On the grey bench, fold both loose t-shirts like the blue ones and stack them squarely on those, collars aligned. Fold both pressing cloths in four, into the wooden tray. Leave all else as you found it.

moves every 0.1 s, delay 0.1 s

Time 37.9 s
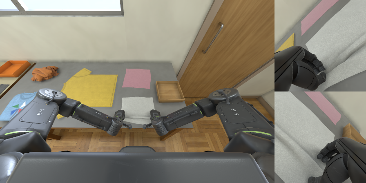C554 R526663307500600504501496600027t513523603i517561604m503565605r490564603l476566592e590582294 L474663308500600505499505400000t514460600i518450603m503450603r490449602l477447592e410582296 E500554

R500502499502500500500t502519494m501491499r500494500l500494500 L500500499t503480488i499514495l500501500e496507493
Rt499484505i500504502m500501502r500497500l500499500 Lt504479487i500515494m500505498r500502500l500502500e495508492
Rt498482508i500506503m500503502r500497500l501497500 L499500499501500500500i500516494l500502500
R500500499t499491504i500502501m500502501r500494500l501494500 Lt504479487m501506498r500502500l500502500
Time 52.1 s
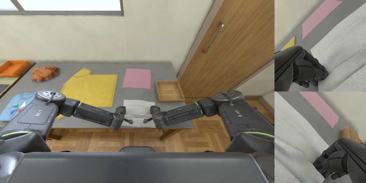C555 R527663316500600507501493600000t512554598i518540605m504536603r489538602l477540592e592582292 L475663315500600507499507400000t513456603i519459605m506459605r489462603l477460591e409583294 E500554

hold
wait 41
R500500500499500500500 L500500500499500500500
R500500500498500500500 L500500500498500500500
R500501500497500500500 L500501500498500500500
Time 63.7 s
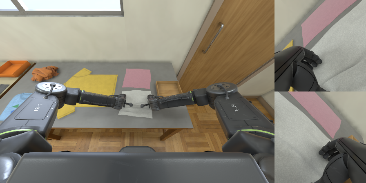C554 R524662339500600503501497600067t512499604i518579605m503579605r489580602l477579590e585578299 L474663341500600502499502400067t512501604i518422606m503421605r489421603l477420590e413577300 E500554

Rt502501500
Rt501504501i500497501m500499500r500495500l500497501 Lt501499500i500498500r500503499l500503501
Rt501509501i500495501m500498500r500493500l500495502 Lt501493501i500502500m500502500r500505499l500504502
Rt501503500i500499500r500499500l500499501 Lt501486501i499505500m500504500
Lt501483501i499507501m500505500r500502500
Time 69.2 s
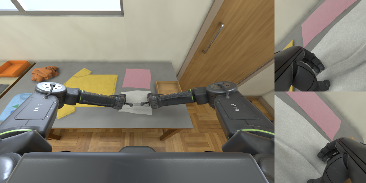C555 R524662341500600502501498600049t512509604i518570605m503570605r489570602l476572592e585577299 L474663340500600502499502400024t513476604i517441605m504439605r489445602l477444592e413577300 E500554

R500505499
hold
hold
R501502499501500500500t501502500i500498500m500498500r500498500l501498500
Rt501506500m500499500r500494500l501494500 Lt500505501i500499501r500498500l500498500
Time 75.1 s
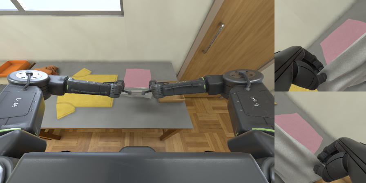C555 R525634351500598518501482598000t514537602i518549605m503548604r489545602l476546592e591563300 L474634352500598517499517402000t514462602i517450605m504449605r489453602l477452592e407563301 E500554

hold
hold
hold
hold
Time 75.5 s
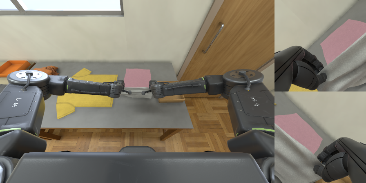C555 R525634351500598518501482598000t514537602i518549605m503548604r489545602l476546592e591563300 L474634352500598518499518402000t514462602i517450605m504449605r489453602l477452592e407563301 E500554

L499500499
hold
hold
hold
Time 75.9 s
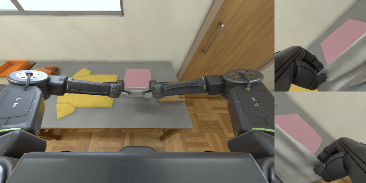C555 R525634351500598518501482598000t514537602i518549605m503548604r489545602l476546592e591563300 L473634352500598518499518402000t514462602i517450605m504449605r489453602l477452592e407563301 E500554

hold
hold
R500502501501500500500 L500502500501500500500
R500505502502500500500 L500505502502500500500
R500508502503500500500 L500507502503500500500
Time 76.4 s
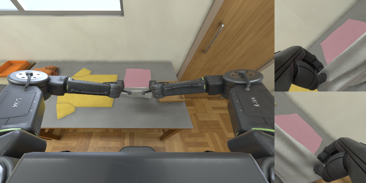C555 R525634351500598518501482598000t514537602i518549605m503548604r489545602l476546592e591563300 L473634352500598518499518402000t514462602i517450605m504449605r489453602l477452592e407563301 E500554

R500509501503500500500 L500509501503500500500
R500509498504500500500 L500509498504500500500
R500508494504500500500 L500509494504500500500
R500508490505500500500 L500508490505500500500
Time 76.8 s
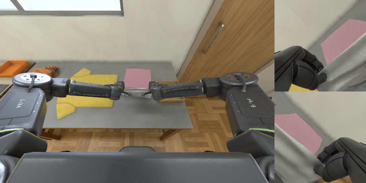C555 R525637352500598522501478598000t514537602i518549605m503548604r489545602l476546592e590565300 L473637352500598522499522402000t514462602i517450605m504449605r489453602l477452592e407565300 E500554

R500508485505500500500 L500508485505500500500e500510497
R500509481506500500500 L500508481506500500500e499510496
R500509479506500500500 L500509479506500500500e499511496
R500510478506500500500 L500510478506500500500e499513495
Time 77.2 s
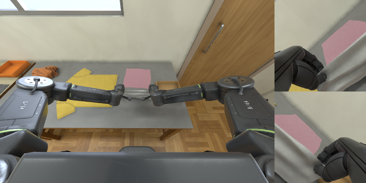C555 R525640347500596528501472596000t514537602i518549605m503548604r489545602l476546592e590569298 L473640348500596527499527404000t514462602i517450605m504449605r489453602l477452592e407569299 E500554

R501511479505500500500 L500511479505500500500e500514495
R500512480505500500500 L500512480505500500500e500514495
R500512480505500500500 L499512480505500500500e501514495
R500513480505500500500 L500513480505500500500
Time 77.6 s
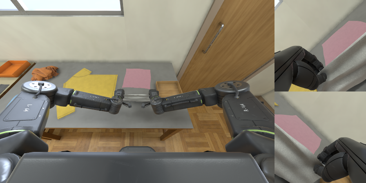C555 R525644341500594533501467594000t514537602i518549605m503548604r489545602l476546592e591574297 L473644342500594533499533406000t514462602i517450605m504449605r489453602l477452592e407573298 E500554

R500513480504500500500 L500513481504500499500e500519491
R500514481504500500500e502523487 L500514481504500500500e498524487
R500514481504500500500e506532478 L500514480504500500500e496527483
R500514481505500500500e510539469 L500513480505500500500e496527481
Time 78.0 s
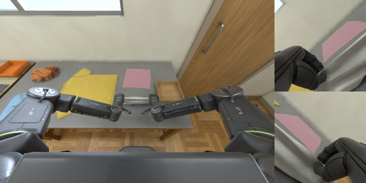C555 R524648335500593538501462593000t514537602i518549605m503548604r489545602l476546592e591579295 L473648336501593538499538407000t514462602i517450605m504449605r489453602l477452592e406579295 E500554

R501513480505500500500e509539466 L500513480505500500500e495530476
R501512480505500500500e507535466 L500512481505500500500e494532472
R501512481505500500500e505530469 L499512481505500500500e494531470
R501511482504500500500e504525472 L499511482e495527471
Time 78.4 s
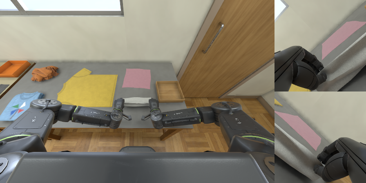C555 R524653329500590543501457590000t514537602i518549605m503548604r489545602l476546592e594594282 L473653329501590543499543410000t514462602i517450605m504449605r489453602l477452592e404591285 E500554

R500511482504500500500e502522475 L499511482504500500500e496523474
R500510482504500500500e501519477 L500510482e498521476
R500509483e501517478 L500509483504500500500e499518478
R500508484503500500500e501514480 L500508484e499516479
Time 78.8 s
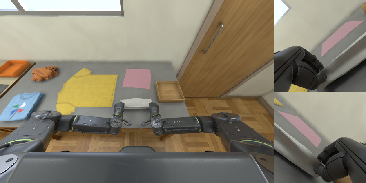C555 R524656324501589546501454589000t514537602i518549605m503548604r489545602l476546592e594599276 L473656324500589546499546411000t514462602i517450605m504449605r489453602l477452592e403597279 E500554

R501507484503500500500e501512482 L500507485503500500500e499513481
R501506486e500510485 L500506486503500500500e500511484
R500506487502500500500e500509486 L500506487e500510486
R500505489502500500500e500508487 L500505488e500508487
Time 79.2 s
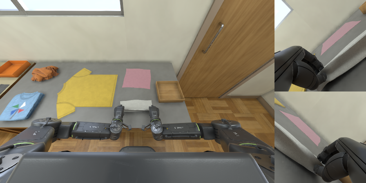C554 R524659319501587549501451587000t514537602i518549605m503548604r489545602l476546592e594604270 L473658320500587549499549413000t514462602i517450605m504449605r489453602l477452592e403602273 E500554

R500504490e500507488 L500504490502500499500e500507488
R500502493 Le500505491
L499501496
hold
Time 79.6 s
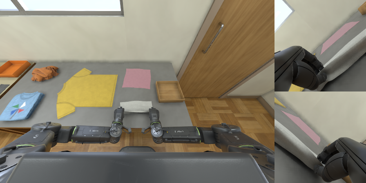C554 R524660317501587550501450587000t514537602i518549605m503548604r489545602l476546592e594606266 L473660317501586550499550414000t514462602i517450605m504449605r489453602l477452592e403604269 E500554

R500500499
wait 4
Rt500505498l500501500 Lt500496498
Rt500500501i500497499m501500500r500502500l500503500 Lt500497499i500505499m500502499
Rt499492502i500502500m500503501r500506500l500506500 Lt500498499i500504499
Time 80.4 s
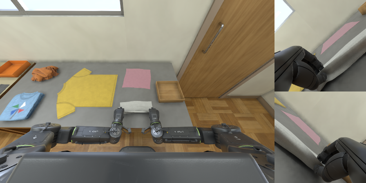C554 R524660316501587550501450587000t514537602i518549605m503548604r489545602l477547592e594606265 L473660317501586550499550414000t514462602i517450605m504449605r489453602l477452592e402604268 E500554

Rt499490503i500503501m500504501r500507500l500506500 Lt499503501i500502500m500501500r500498500l500497500
Rt499490502i500504501l500505500 Lt499509502i500499500m500499500r500495500l500495500
Rt500495501i500502501 Lt499510503i500497501m500498501r500495500l500495500
Rt500496500i500503500m500503500r500503500l500504500 Lt499512502i500495500m500496500r500494500l500494500
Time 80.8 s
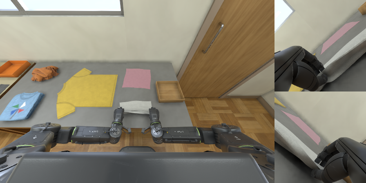C554 R524660316501587550501450587012t513527605i518552605m503552605r489552602l476553592e594606265 L473660317501586550499550414005t513467603i517450605m503449605r489450602l477448592e402604268 E500554

Lt500507501
Li500498500m500498500
hold
Rt500497500i500503500m500502500r500503500l500502500 Lt500502500i500497500m500497500r500497500l500497500
hold
Rt500498500i500502500m500502500 Lm500498500
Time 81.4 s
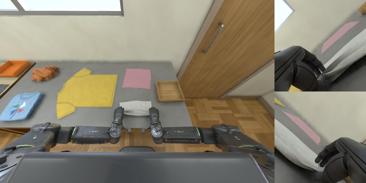C554 R524660316501587550501450587018t512524604i518555605m503555605r489555602l476557592e594606265 L473660317501586550499550414018t513476604i517446605m503445605r489445602l477443592e402604268 E500554

hold
R500499498t500497500i500503500m500503500r500503500l500503500 Lt500503500i500497500m500497500r500497500l500498500
R500499497e501502494 L500499497
R500498493t500495500i500504500m500505500r500505500l501505500e501504490 L500498493t500505500i500495500m500496500r500495500l500496500e499504492
R500497489i500503500e502505487 L500497489m500497500r500497500e498505489
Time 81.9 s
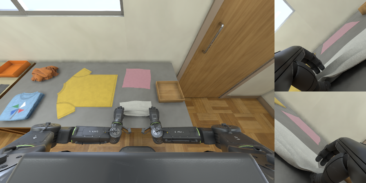C554 R524660316501587550501450587026t512520604i518559605m503558605r489559602l476560592e594606265 L473660317501586550499550414025t512479604i517442605m503441605r489441602l476440592e402604268 E500554

R500496488t500496500i500504500m500504500r500504500l500504499e503504488 L500496488499500501500t500505500i500496500m500496500r500496500l500495500e497504488
R501494491499500500500e503502489 L500494491498500500500e497502490
R502493495497500501500t500497500i500503500m500503500r500503500l500503500e505500491 L499493495497500500500t500504500i500497500m500497500r500497500l500496500e496500492
R503491499496500501500e506498493 L497491498496500500500e494498493
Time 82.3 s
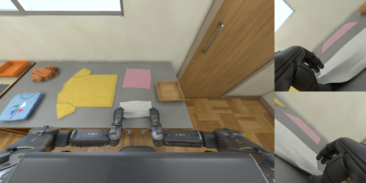C554 R524659313501587550501450587034t512516604i518563605m503563605r489564602l477565591e595608261 L473659314501587549499549413035t512484604i517437605m503437605r489436602l476435592e401605265 E500554

R505490500495500500500t500497500i500503500m500503500r500503500l500503500e508497494 L495489500495500500500t500503500i500497500m500497500r500497500l500497500e492496494
R507488500495500500500e509495494 L493488500494500500500e490495494
R508485501495500500500t500496500i500503500m500503500r500503500l500503500e510495493 L492486501494500500500t500503500i500497500m500497500r500497500l501498500e489494493
R510484501495500500500e511495490 L491484501495500500500e489494490
